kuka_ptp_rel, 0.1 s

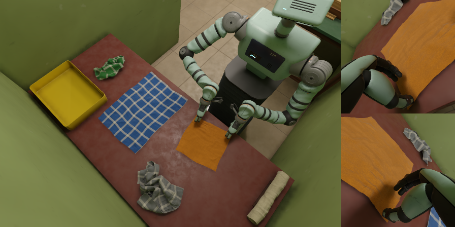R joints 44 37 -59 112 46 -93 91, 447 -71 46, 0 -1 -100, 98 21 0, 40, tips 13 13 104, 18 66 105, 3 66 106. L joints 17 19 -38 121 31 -118 94, 401 116 41, 0 0 -100, -98 -20 0, 40, tips 12 -13 105, 17 -66 105, 4 -66 105. Torso joints 266. Base. Camera 927 111 1178, -30 -27 -91, -68 73 1

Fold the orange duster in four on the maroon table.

R: PTP_REL {A1 -0.33, A2 -0.29, A3 -0.66, A4 -1.00, A5 -1.09, A6 1.45, A7 -0.85}
R: GRIP(39.8)
L: PTP_REL {A1 -0.30, A2 0.59, A3 -0.70, A4 -0.76, A5 -1.01, A6 1.81, A7 -0.01}
L: GRIP(40.5)
